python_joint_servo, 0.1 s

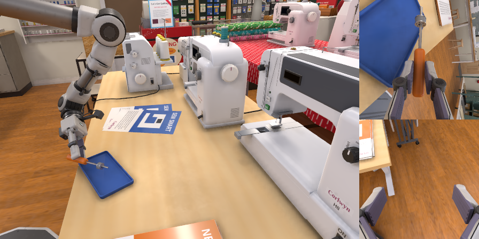R joints 121 31 116 131 -40 -13, 590 -298 204, 70 39 -60, 50 -87 2, 96. L joints 75 47 120 -74 84 28, 313 317 49, 74 -51 -44, 10 -55 83, 17. Torso joints 721. Camera 905 5 462, -50 74 -46, 84 54 -4
right.servo_j([2.120, 0.535, 2.028, 2.295, -0.706, -0.220])
right.gripper.move(0.096)
left.servo_j([1.313, 0.829, 2.103, -1.293, 1.463, 0.487])
left.gripper.move(0.017)
torso.move(0.721)

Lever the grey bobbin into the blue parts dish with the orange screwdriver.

left.servo_j([1.298, 0.792, 2.103, -1.266, 1.495, 0.622])
left.gripper.move(0.000)
